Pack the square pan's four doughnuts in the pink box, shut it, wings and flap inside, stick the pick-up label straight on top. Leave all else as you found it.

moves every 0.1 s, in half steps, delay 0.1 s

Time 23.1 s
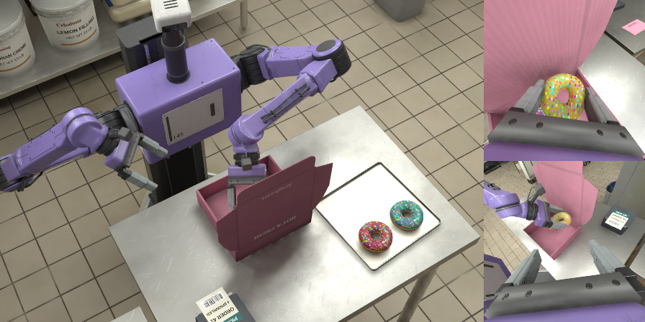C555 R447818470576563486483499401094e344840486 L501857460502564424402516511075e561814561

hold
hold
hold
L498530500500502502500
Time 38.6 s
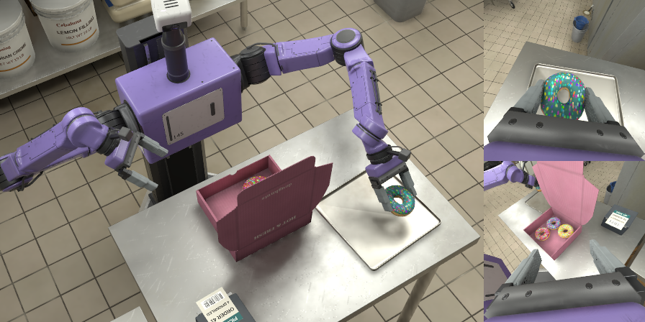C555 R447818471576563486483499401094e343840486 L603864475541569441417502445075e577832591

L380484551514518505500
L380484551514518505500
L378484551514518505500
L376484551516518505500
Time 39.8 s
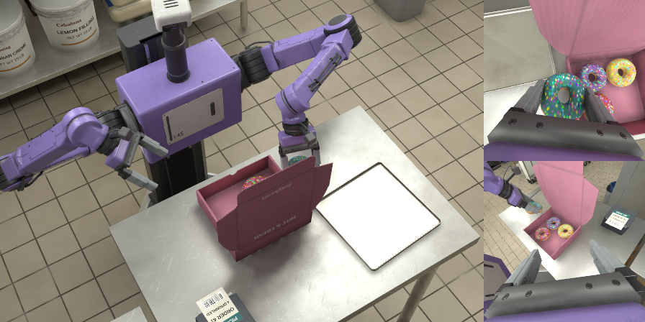C555 R447818471576563486483499401094e344840486 L536856491513588454402504481075e572818591

L368498468522528508500
L368498468522530508500
L368496468521530510500
L370496470521530510500
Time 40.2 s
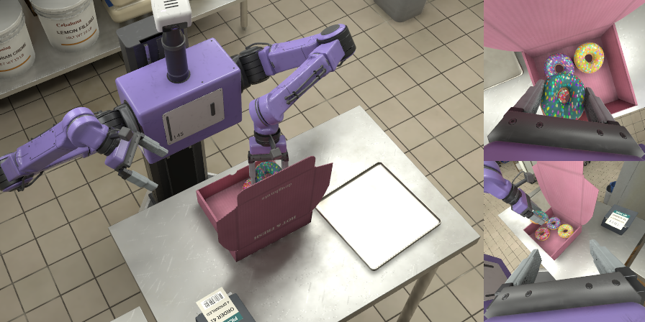C555 R447818470576563486483499401094e344840486 L513856486502594465400502498075e564811573

L374500471522528508500
L394508474516524507500
L419520480512516505500
L455518491506510504500
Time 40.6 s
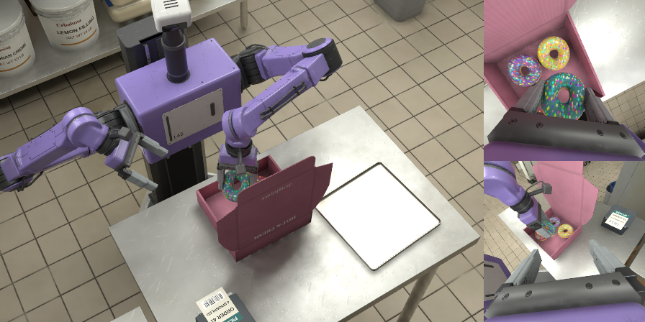C555 R447818470576563486483499401094e344840486 L492856481493597477401497514075e553808557

hold
L496502500
L500500500
hold
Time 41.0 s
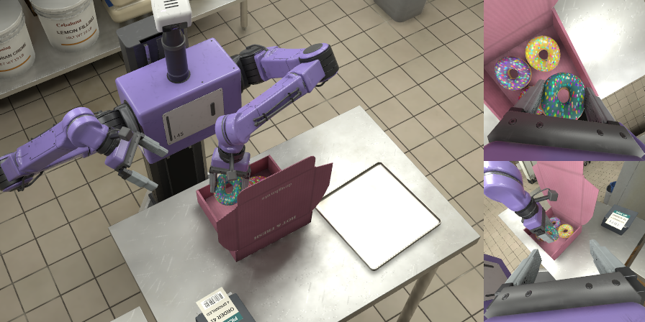C555 R447818471576563486483499401094e344840486 L488858480492597479402495517075e550809552

L500504500
L500522502
L500546504
L500568504502500500500
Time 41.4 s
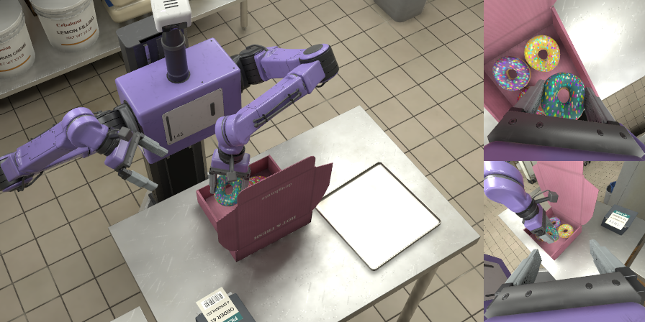C555 R447818471576563486483499401094e344840486 L488860480491597479402495517075e551809552

L500580502
L500576500
L500566500
L500554502
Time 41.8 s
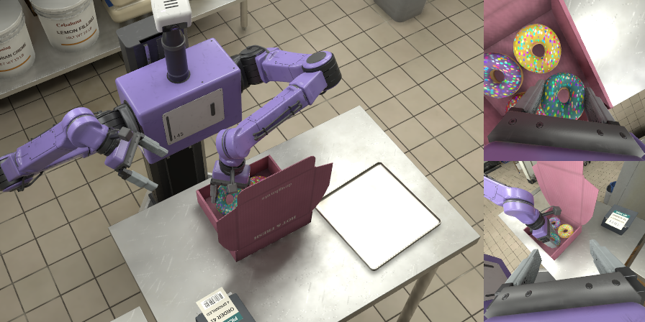C555 R447818470576563486483499401094e344840486 L488874480492598480402495517075e553814550

L500544502
L500528502
L500512500500500500519
hold
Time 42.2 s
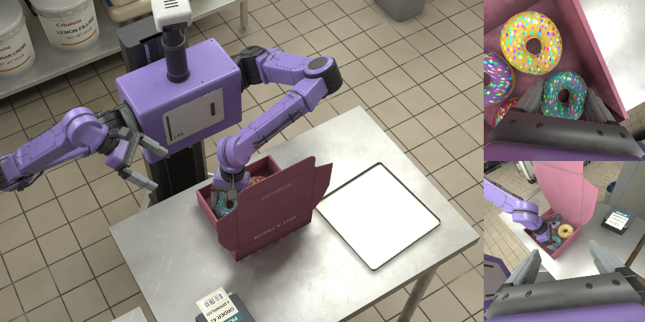C555 R447818470576563486483499401094e344840486 L488881480491597479402495517077e554818548

L500500500
hold
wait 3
R504496506504500496500
R511492517513498493500
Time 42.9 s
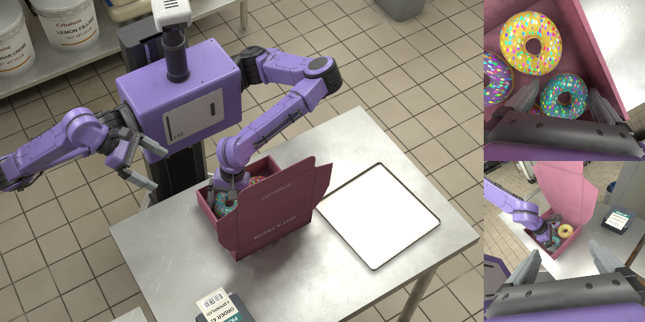C555 R447818471577563487483500401094e344840486 L488881480491598480402495517094e554818548

R520484528525496488500
R529476540535494483500
R534464551548494477500
R540450559560492472500
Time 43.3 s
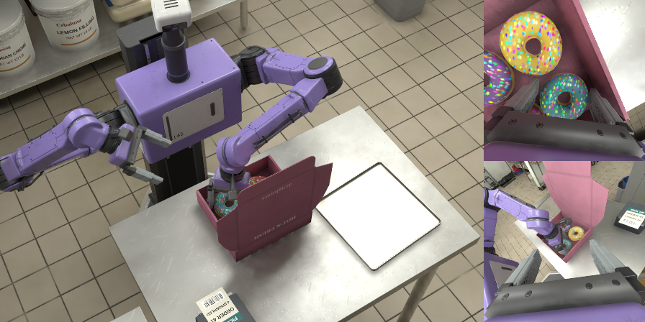C555 R451815476582558498486517402094e344839486 L488881480492598480402495517094e554818548

R539434563572492469500
R539416563585492466500
R536398559597492467500
R533378549609492466500
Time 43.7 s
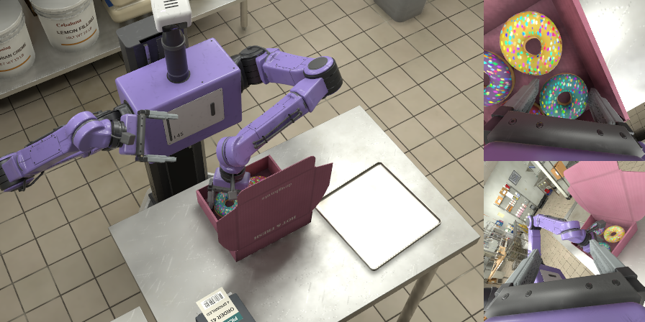C555 R458803487590536524497560420094e345838485 L488881480492598480402495517094e554818548

R526362528621492467500
R520350499633492470500
R514348467642490472500
R511354431652490475500
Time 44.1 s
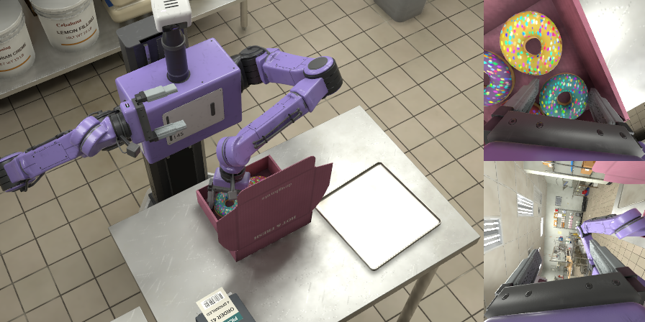C555 R462778491591493540515598483094e348835483 L488881480492598480402495517094e554818548

R510370392660490478500
R510396358666490480500
R514432331672490484500
R520476313675488489500
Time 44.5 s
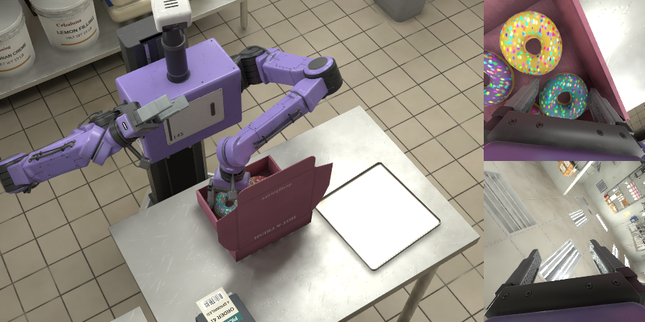C555 R465756472586451516524565572094e351832480 L488881480492598479402495517094e554818548

R526524307679488491500
R532572316679490493500e526494480
R536616338679494497500e526494480
R539654373676494503500e528494480
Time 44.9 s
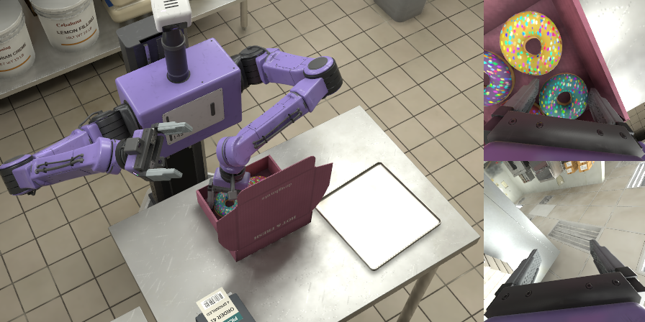C555 R470761439584457467518463591094e355830477 L488881480492598480402495517094e554818548

R540680413672496507500e525492484
R535692456668498512500e525492484
R522680496659502516500
R499640520647508513500
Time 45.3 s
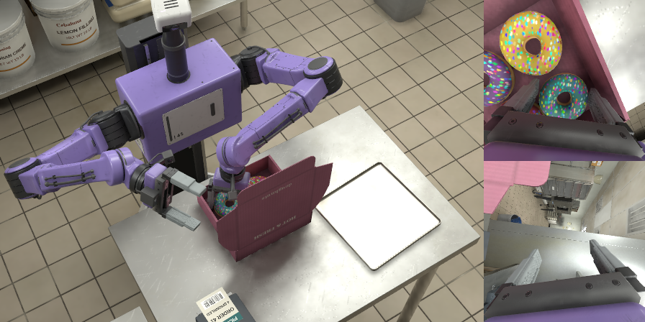C555 R477793424586511450519403513094e360829474 L488881480492598480402495517094e554818548

R473586534632514508500
R453538541620516503500
R446508548608516502500
R448492556598512503500
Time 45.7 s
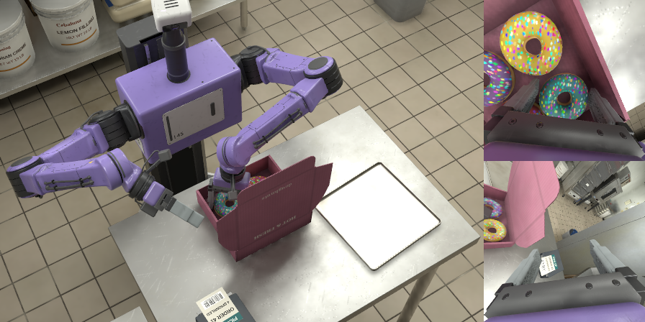C555 R472808430582549470521426436094e362827473 L488881480491598480402495517094e554818548

R453484561588510504500
R457478563578506504500
R462476559566504505500
R464474554554500504500
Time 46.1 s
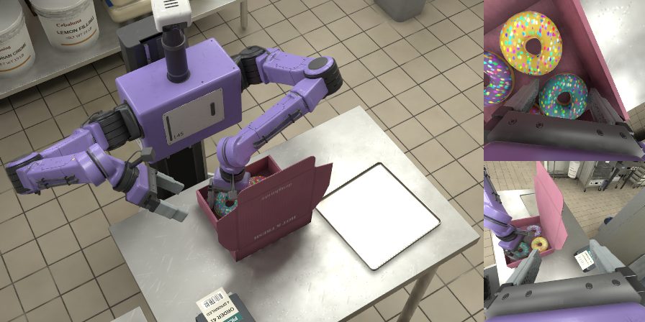C555 R463805440579561495517471406094e362824474 L488881480491598480402495517094e554818548

R471476544544498505500
R478480532534498504500
R486486523522498504500
hold
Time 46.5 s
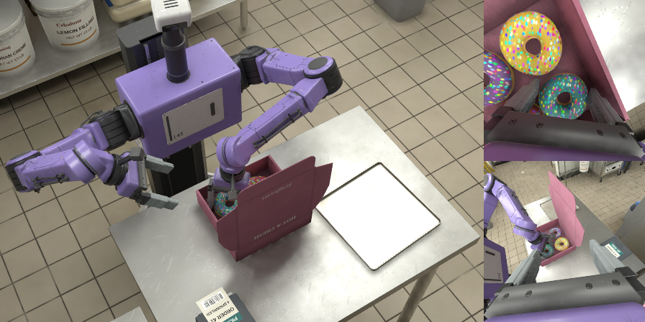C555 R458801448578562512518497402094e362823475 L488881480491598480402495517094e554818548

R498498506504500500500
hold
R500500500
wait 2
R529492488500496496500 L500470500
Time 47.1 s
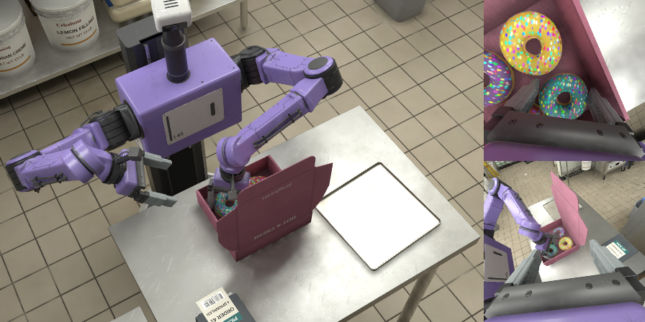C555 R457800449577562514518500402094e362823475 L488881480491598480402495517094e554818548

R560484474500490494478 L500436500
R593478465500482494500 L504402500498500500500
R609478466498476496470 L512392505498502500500
R618482473498470502500 L533394512492504503500
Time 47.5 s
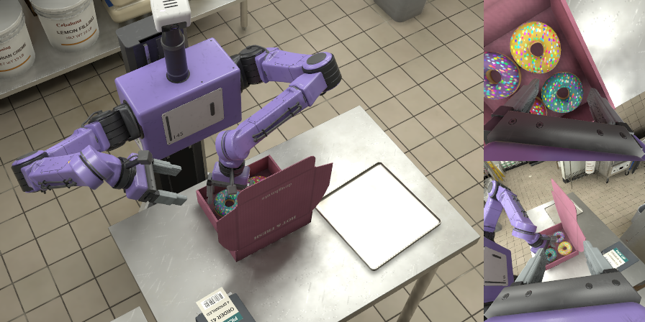C555 R466798445578560519523500403072e370819472 L488872480492597479402495517094e553814550

R620486483496464506496 L557406522486510505500
R609492490495464510500 L584428532477512506500
R592494497495468508500 L599448539473516506500
R558496500498482506500 L605460542471516508500
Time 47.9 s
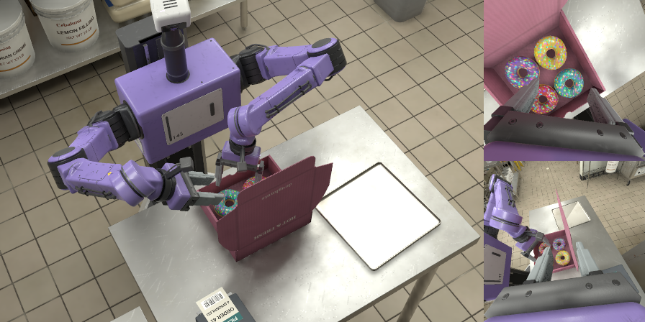C555 R486795441571562534543500410046e397810469 L496855484488595472403495522094e559811561

L605462542471518508500
L603462540471518508500
L601462540471518506500
L603462540471518508500
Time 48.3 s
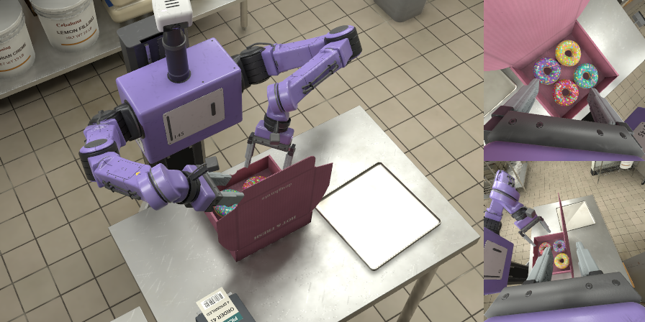C555 R494795441566564538550500414046e412808472 L515847491480588457406495534094e572819583

L608462538471518508500
L608458526471524510500
L606454510471530510493
L597454483475540512500
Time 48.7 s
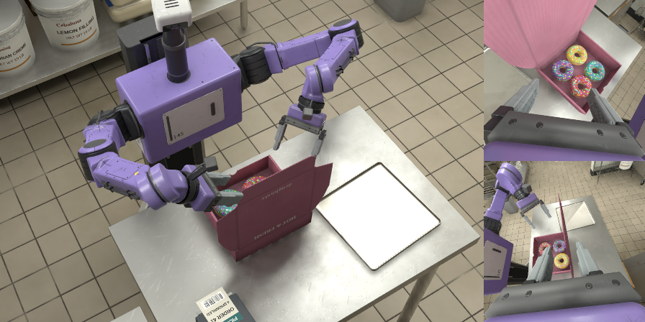C555 R494795441566564538550500413046e411808472 L535840498469577444411497546094e576831601

L591454459477548514487
L579454434481554515500
L568456423483556515483
L552462426485552511500
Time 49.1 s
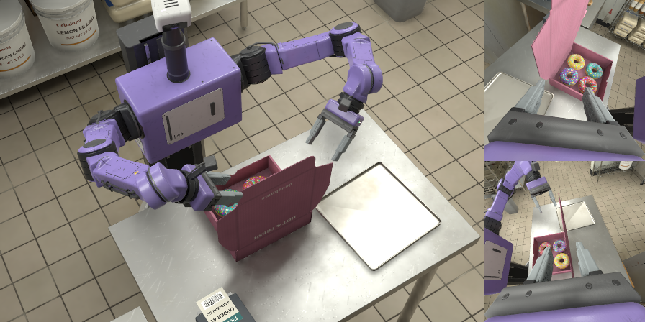C555 R493795441566564538550500413046e411808472 L552832493447565445427498569074e577833598

L541470437489542509489
L523482462494526506500
L509492483
L500498498498502500500
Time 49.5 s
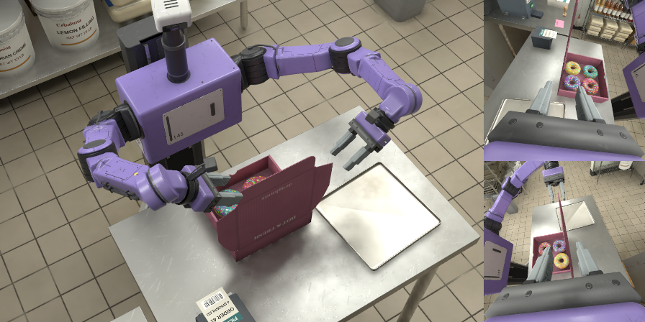C555 R493795441566564538550500413046e411808472 L560826481430558458449499586046e574828577

hold
hold
hold
hold
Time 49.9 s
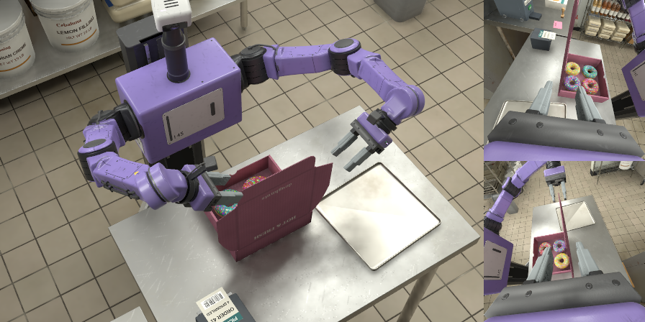C555 R493795441566564538550500413046e411808472 L560826481429557459450500586046e574828576

hold
R513514509500498500500
R529528518500498500496
R544544525
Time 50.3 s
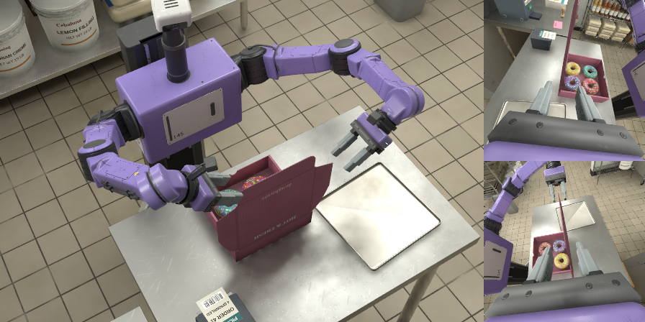C555 R494795442566564538550500414046e411808472 L560826481429557459450500586046e574828576

R550550530500500498492
R548548530
R538538525500500498496
R523522514500500500500
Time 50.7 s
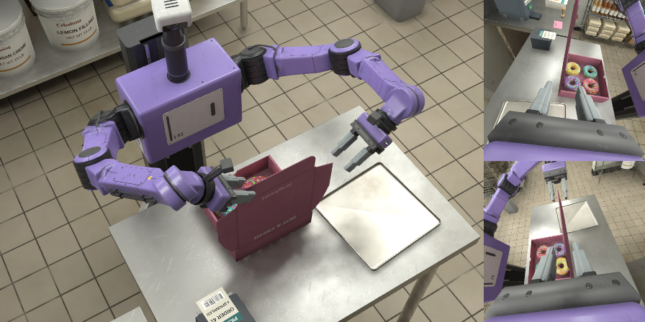C555 R502804447566564539551500414034e408812468 L560826481429557459450500586046e574828576

R510510507498500500477
R500502504485500491500
R495502508469500482500
R493504510456500475500
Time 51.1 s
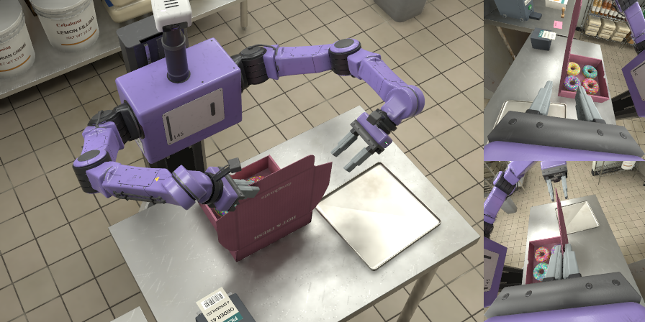C555 R505807448567564537551497414006e407814467 L560826481429557459450500586046e574828576

R491504511450500472500
R491506509448500470500 L500500498
R491508507446500468500
R493512508444500468500 L500500498
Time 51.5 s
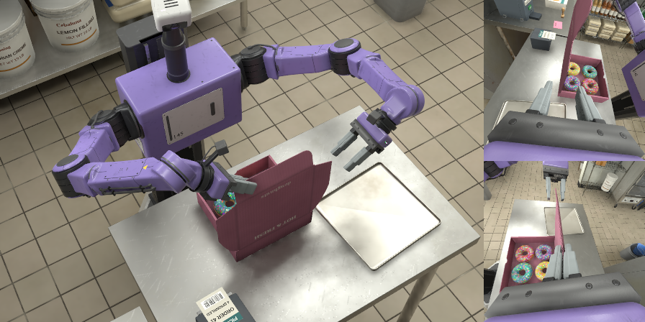C555 R504807451578560519547464419007e394817466 L560826481429557458450500586046e574828576

R494514506444500468500
R494514506446500468500
R494514504446500468500
R496516504446500470500
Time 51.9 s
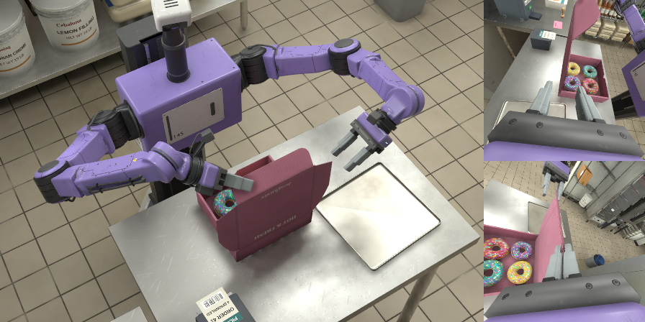C555 R503809452589546500536431437006e381822465 L560826481429557459450500586046e574828576

R496516504446500470500
R498518502446500470500
R498518500446500468500e462542503
R498518500446500468500
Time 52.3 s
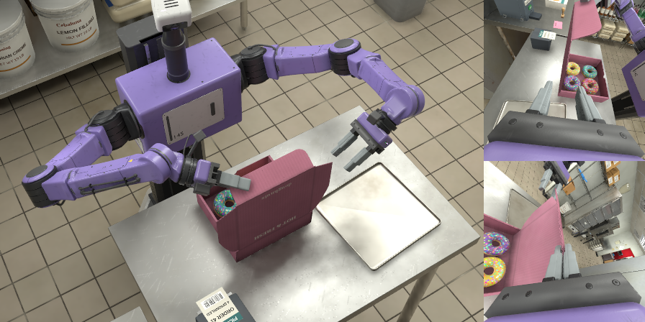C555 R502811453596526488521409465006e372828466 L560826481429557459450500586046e574828576

R498518498446500468500
R500516498446500468500
R502516498446500468500
R502516498446498468500
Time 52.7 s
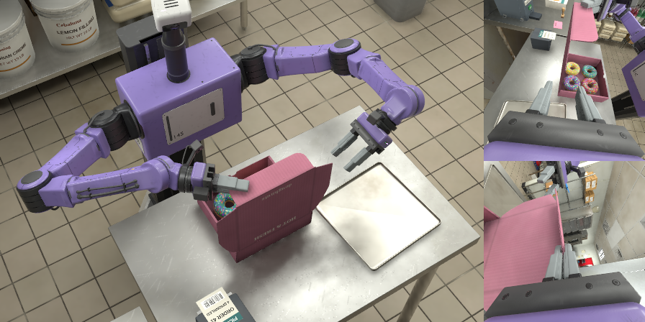C555 R502813453599501483501400498006e367836467 L560826481429557459450500586046e574828576

R502516496446498470500
R502514494450500472500
R502512494458502475500
R501508492473502484500
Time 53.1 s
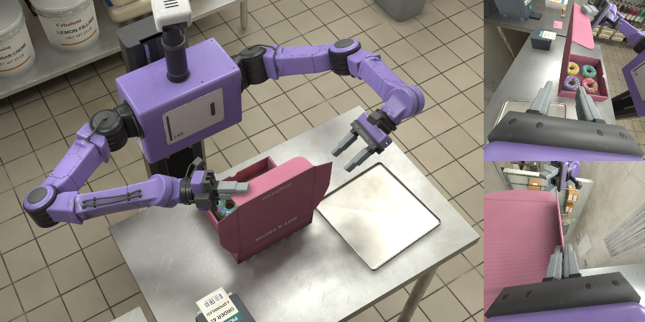C555 R502816454597478488482406530007e368851464 L560826481429557459450500586046e574828576

R500504494488502493507
R500496498510502505500
R500494502527500516500
R500490504540500523500e475400510
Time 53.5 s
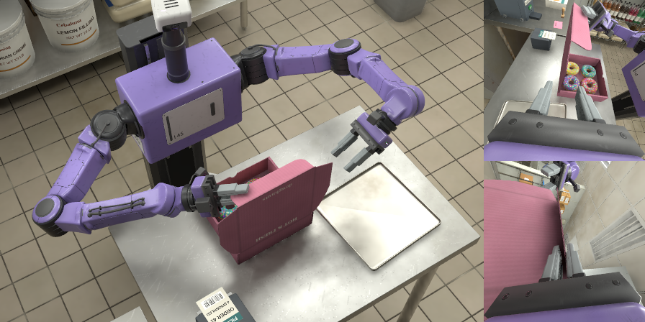C555 R502817453595471490477411539014e371859464 L560826481429557459450500586046e574828576

R498488502548500530507e477388516
R494488502554502532500e482386525
R488484499556502534504e484394529
R478480500556502532500
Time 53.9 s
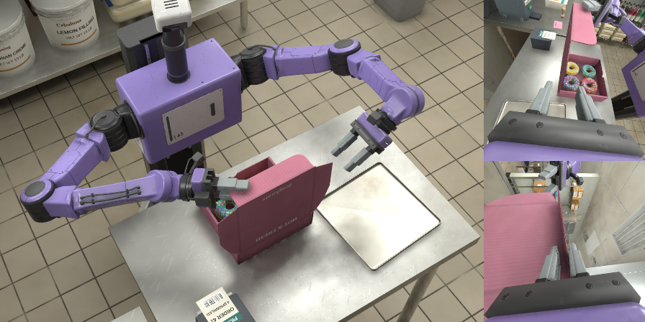C555 R502815453598493484495400508025e366836467 L560826481429557459450500586046e574828576

R470476504556500532500
R456470505556498532500
R441466506558498534504
R432472495558498532500
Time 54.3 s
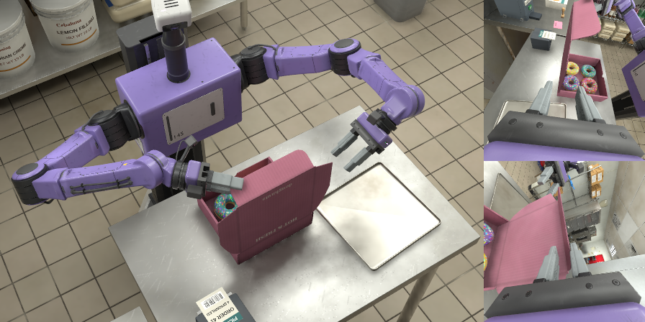C555 R497811453597516484512403478025e365830470 L560826481429557459450500586046e574828576

R433482483556498532504
R440500466556496530500
R449514452558496532505
R456524445558498532500
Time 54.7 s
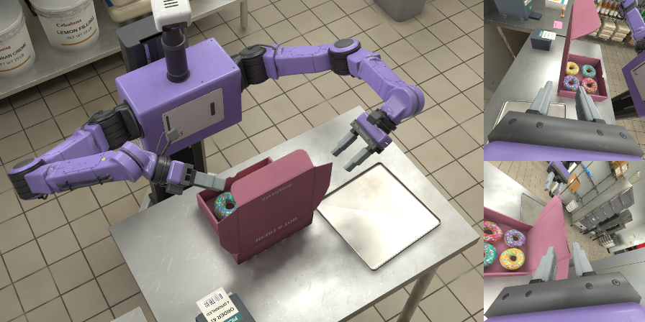C555 R484807450591541497532424444038e365827471 L560826481429557458450500586046e574828576

R458528445558498532505
R466530447556500532500
R475530452554500536503
R493532459549502540500
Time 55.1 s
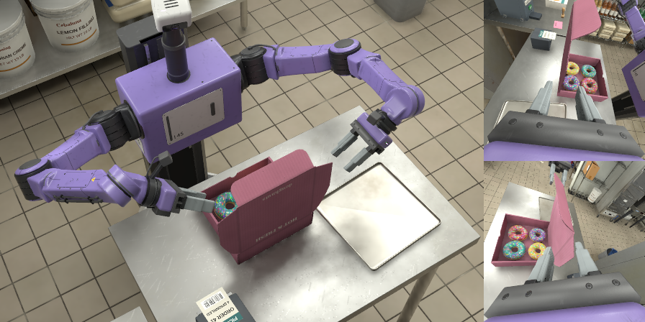C555 R477812441583554514544452425043e369825469 L560826481429557458449500586046e574828576

R506534466545502543500
R516532475537504541500
R515524481529504536500
R509514489518502523500
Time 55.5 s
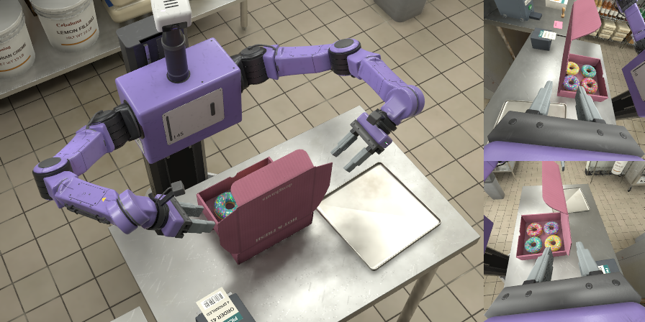C555 R477818434568567531551487415046e384819466 L560826481429557458449500586046e574828576

R502506494
R500502498502500502500
hold
hold
